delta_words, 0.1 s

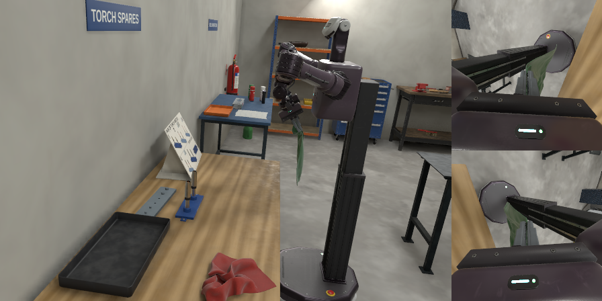R 426 452 2012, 53 84 -7, 84 -54 -11, 3. L 394 453 1762, 54 84 -7, -83 54 9, 2. Base. Camera 775, 2 32 95, 100 -7 0

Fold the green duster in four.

R right 7 up 1 near 2 tipright 1 open 3 L right 3 up 1 near 1 cw 1 tipright 1 close 2 B500500500
